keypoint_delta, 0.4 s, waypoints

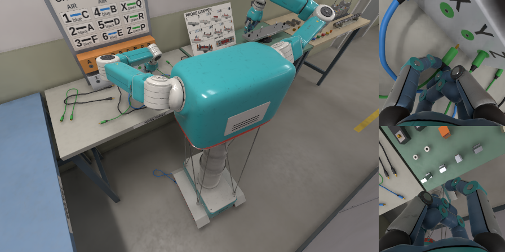R 347 479 1102, -15 98 14, 71 20 -67, 0, tips 0 18 96, 15 0 123, 0 -16 68, -15 0 123. L -247 701 1019, -30 84 46, -45 -55 71, 0, tips 0 -17 96, 9 0 121, 0 16 69, -7 0 121. Base. Camera 1597, 1 78 62, 100 -1 0

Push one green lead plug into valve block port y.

R500500500t500506489i500500500m500500507r500500500 L497501508496496502497497503t500493489i489500494m500501507r512500492 B500500500
